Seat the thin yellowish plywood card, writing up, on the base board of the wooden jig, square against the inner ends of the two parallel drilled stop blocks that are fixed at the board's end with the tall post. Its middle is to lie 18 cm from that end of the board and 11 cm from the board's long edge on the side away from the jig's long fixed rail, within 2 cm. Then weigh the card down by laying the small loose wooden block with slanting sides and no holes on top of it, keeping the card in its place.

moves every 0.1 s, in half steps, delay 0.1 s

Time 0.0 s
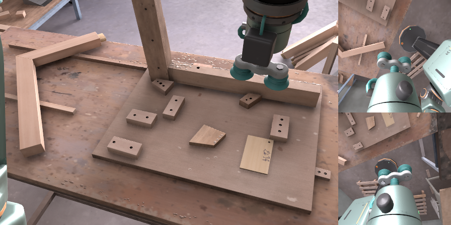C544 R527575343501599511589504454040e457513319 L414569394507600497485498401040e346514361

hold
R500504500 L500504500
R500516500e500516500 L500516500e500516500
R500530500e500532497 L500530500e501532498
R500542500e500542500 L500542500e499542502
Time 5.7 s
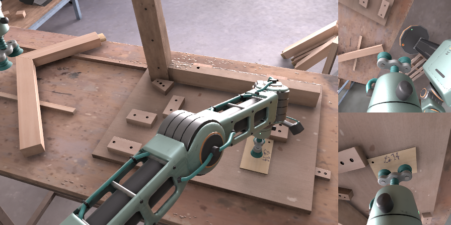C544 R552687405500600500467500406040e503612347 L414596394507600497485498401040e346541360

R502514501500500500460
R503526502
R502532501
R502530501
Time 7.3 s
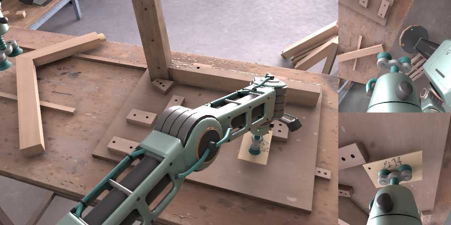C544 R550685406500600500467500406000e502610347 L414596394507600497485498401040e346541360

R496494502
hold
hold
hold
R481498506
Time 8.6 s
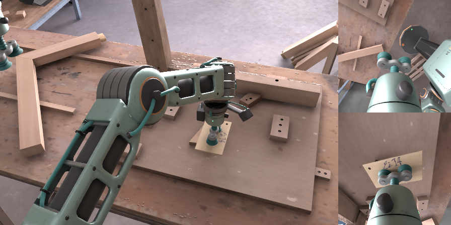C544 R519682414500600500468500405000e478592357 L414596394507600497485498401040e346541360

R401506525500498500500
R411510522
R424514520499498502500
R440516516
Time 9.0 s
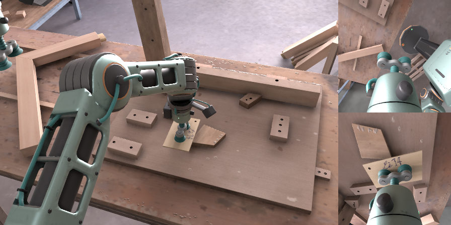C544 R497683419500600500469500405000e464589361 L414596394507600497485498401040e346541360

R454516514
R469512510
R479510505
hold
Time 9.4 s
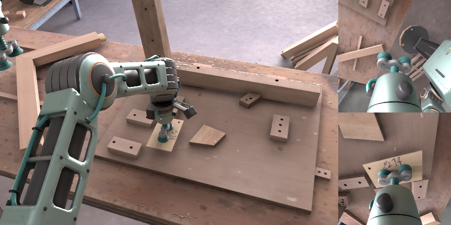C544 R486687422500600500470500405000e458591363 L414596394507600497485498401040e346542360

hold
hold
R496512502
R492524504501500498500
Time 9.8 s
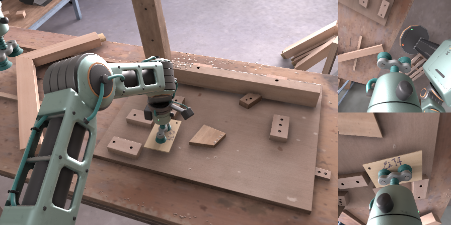C544 R485687422499600500470500405000e457591363 L414596394507600497485498401040e346541360

R495530504
R498526503
R499522502
R498518499
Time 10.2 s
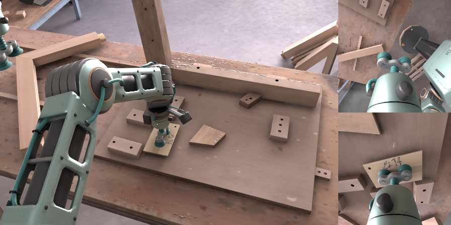C544 R484693423500600500470500405000e457595364 L414596394507600497485498401040e346542360

R493510503
R488504504
R488502504
R490502503500500500530
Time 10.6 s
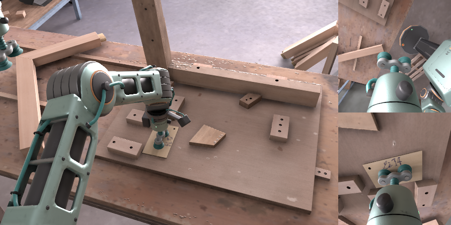C544 R483695423500600501470501405000e456596365 L414596394507600497485498401040e346541360

hold
hold
hold
hold
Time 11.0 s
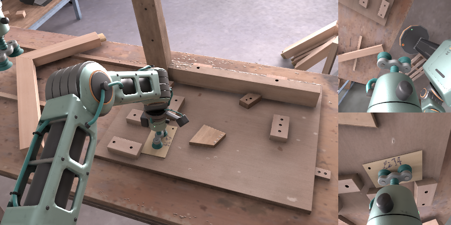C544 R482695423500600501470501405040e456597365 L414596394507600497485498401040e346542360

hold
hold
hold
R500502500
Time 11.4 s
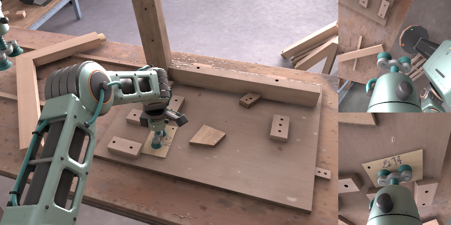C544 R481695423500600501470501405040e455597365 L414596394507600497485498401040e346542360

hold
R500500500
hold
R500496500
R500492500
R503486500503502500500
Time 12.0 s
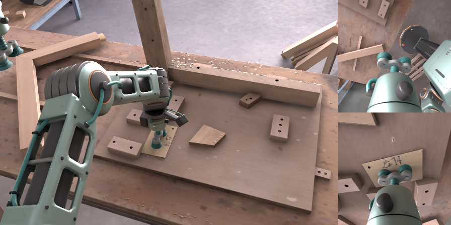C544 R482695423500600501470501405040e456596365 L414596394507600497485498401040e346542360

R503478500508506499500
R506472499518512496500
R508468499527516492500e476448485
R511466498532518493500e489440477
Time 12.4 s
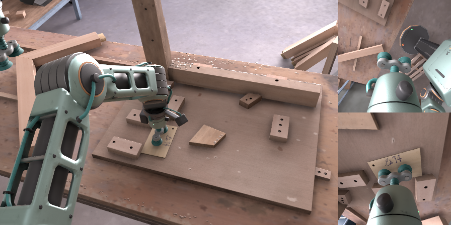C544 R483690423502599510464510407040e453591363 L414596394507600497485498401040e346542360

R513468499532520493500e506442475
R518470498533520494500e517448473
R521472498532518496500e516456474
R524474497532518496500e509468480
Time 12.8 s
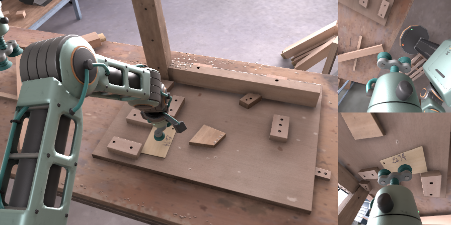C544 R486683423509594534452534419040e454579358 L414596394507600497485498401040e346541361

R526476499533518494500e505476486
R527480500535518495500
R528484498534518497500
R531486498527516500500
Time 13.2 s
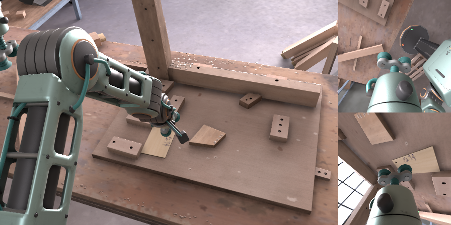C544 R492678423518582554443554438040e456573355 L414596394507600497485498401040e346541361

R533488499520516502500
R536492498512518504500
R534496497505516506500
R534498497496516509500
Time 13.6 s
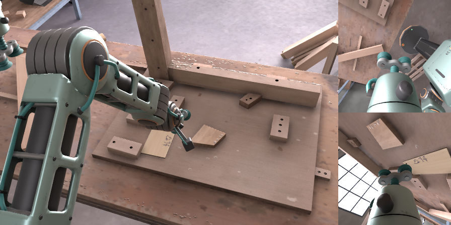C544 R499676423523575562435560453040e460572353 L414596394507600497485498401040e345541361

R536500498488518514500
R536502498480518518500
R534504497476516520500
R533508499473518520500
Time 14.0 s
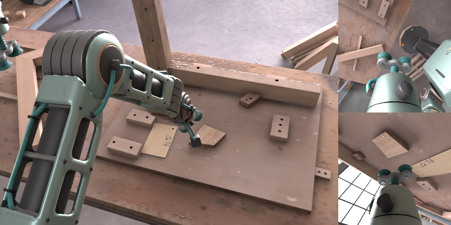C544 R507676422522584550423547456040e465573352 L414596394507600497485498401040e345541361

R533512499472518519500
R531514498472518519500
R528518498472518519500
R523518499472520519500
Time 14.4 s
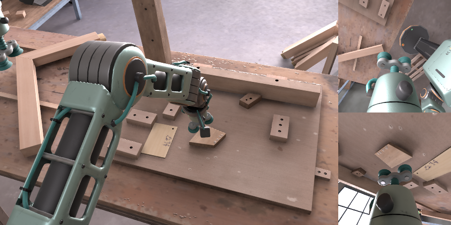C544 R514679422514595529412525460040e473579353 L414596394507600497485498401040e345541361

R517518500473520518500
R512516501474518516500
R507514500477516515500
R504510498482514512500
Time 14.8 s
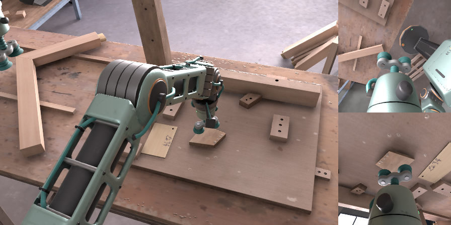C544 R517683422504600507405506470040e480590356 L414596394507600497485498401040e345541361

R504506498488510506500
hold
hold
hold
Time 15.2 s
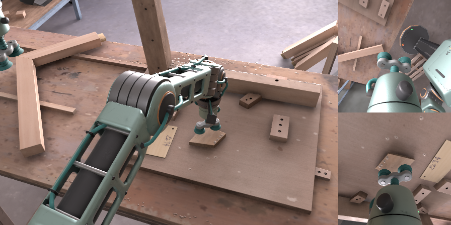C544 R518684422500600500403500475040e483597357 L414596394507600497485498401040e345541361

R501516498500500500460
R504532498500502500500
R504536501
R502532501
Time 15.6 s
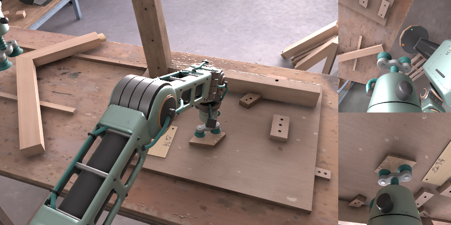C544 R519688422500600500403500476000e484599357 L414596394507600497485498401040e345541361

R501528498
R501520498
R500512500500502500500
R500510500
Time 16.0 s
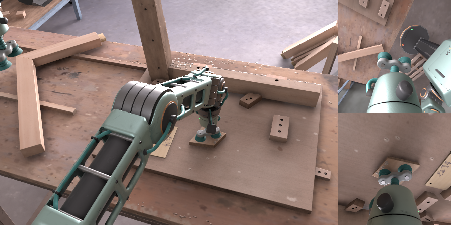C544 R519692422501600500403501476000e484603358 L414596394507600497485498401040e345541361

R500500500
R498486499
R496468499
R493456500
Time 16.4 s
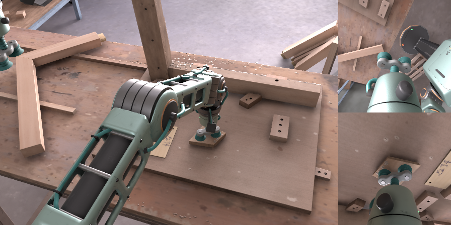C544 R519691422500600500403500477000e484602358 L414596394507600497485498401040e345541361

R491458499
R490466500
R492478501
R493486503
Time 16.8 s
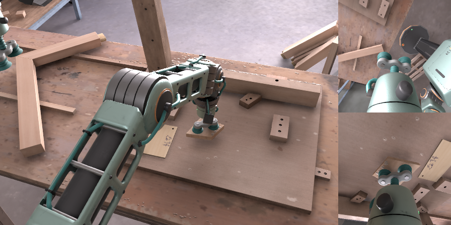C544 R516683422500600500403500477000e483595356 L414596394507600497485498401040e345541361

hold
R498498499
hold
R500500500
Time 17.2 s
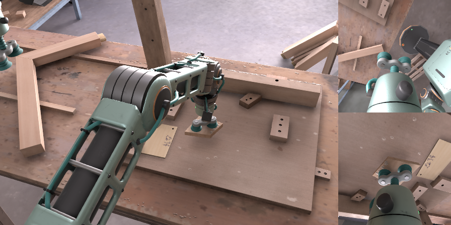C544 R516681422500600500403500477000e482594356 L414596394507600497485498401040e346541361

R497500500500498500500
R480496501500494500500
R461494499500488500500
R443492501500478500500
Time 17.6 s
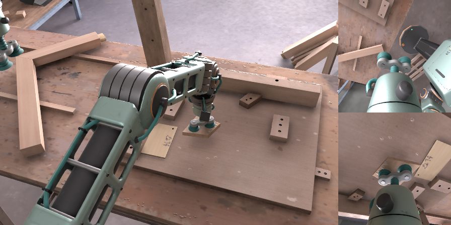C544 R513681422500600500404500474000e481593356 L414596394507600497485498401040e345541361

R433494501500470500500
R431498500499468502500
R433504501499468502500
R437506502500468500500
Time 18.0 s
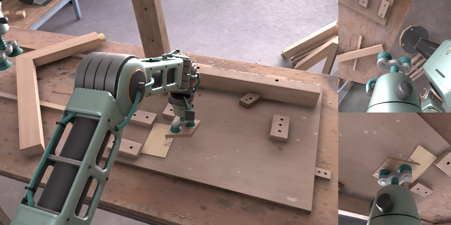C544 R498680422500600500412500453000e472587358 L414596394507600497485498401040e346541361

R443508501500472500500
R450512501499478502500
R458514500499484502500
R471516499500492500500
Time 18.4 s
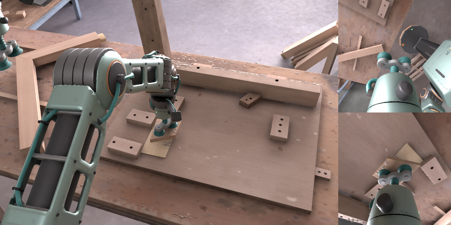C544 R486683422500600500422500437000e464585359 L414596394507600497485498401040e346541361

R483512500
R493506500500498500500
hold
hold
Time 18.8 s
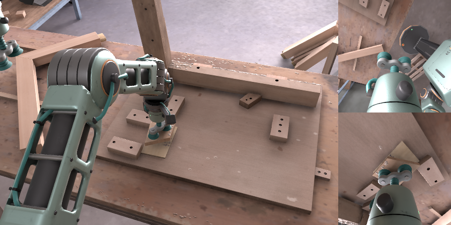C544 R483685422500600500424500435000e461585360 L414596394507600497485498401040e346541361

R499510502
R496522502
R496524502
R498522503
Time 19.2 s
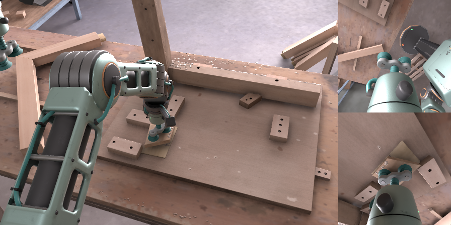C544 R483688422500600500424500435000e461587361 L414596394507600497485498401040e345541361

R499516502
R500514500
R500510500
R500506500500500500530
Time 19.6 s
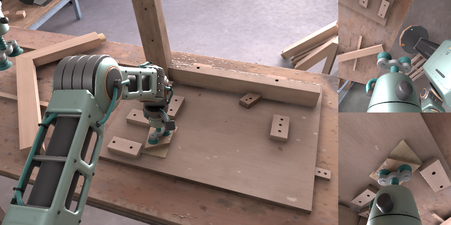C544 R482691422500600500424500435000e462590362 L414596394507600497485498401040e345541361

hold
hold
hold
hold
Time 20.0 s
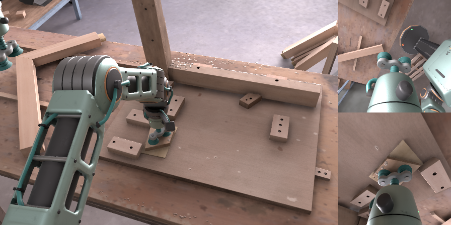C544 R482692422500600500424500435040e461590362 L414596394507600497485498401040e345541361

hold
R500490500
R500476497502500501500
R499460494508500499500
R499450492513500495500
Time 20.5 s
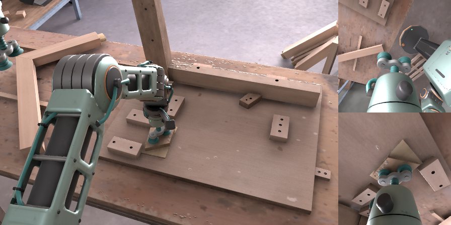C544 R482689422500600500424500435040e461588361 L414596394507600497485498401040e345541361

R496444488522500493500
R494444484527500492500
R494450481530500492500
R495454477533500492500
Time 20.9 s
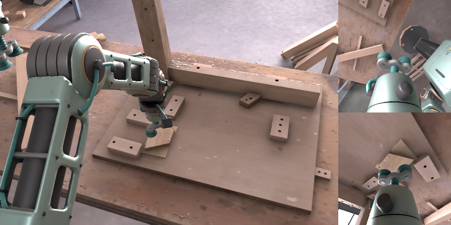C544 R482678420504599516424514436040e457574355 L414596394507600497485498401040e346541361

R492458473534500490500e476440458
R490462469534500490500e490444456
R491466464533500492500e501450457
R491468464533500492500e496458460
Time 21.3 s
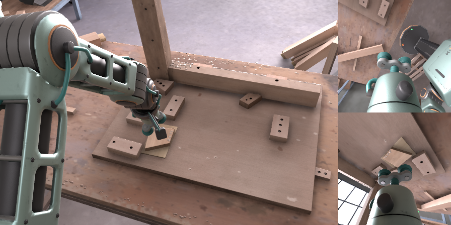C544 R480669414510591541426534442040e452561346 L414596394507600497485498401040e346541361

R491474464527500492500e489468467
R490478466525500493500e487474474
R490480469521500495500
R492484470515500496500
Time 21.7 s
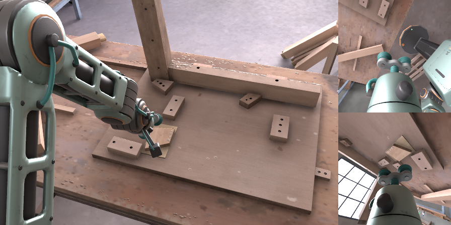C544 R478663406515579560428550452040e451554339 L414596394507600497485498401040e346542360

R495488477510500497500
R496492485507500497500
R497496493
hold
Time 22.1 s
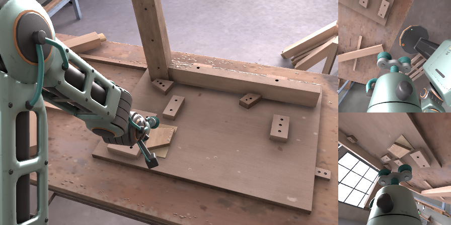C544 R477660401517573566430556456040e449551336 L414596394507600497485498401040e346541360

R500500500
hold
hold
hold
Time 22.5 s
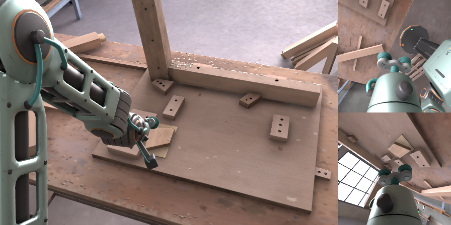C544 R477660401517573567430556457040e449551336 L414596394507600497485498401040e346541360

hold
hold
hold
hold
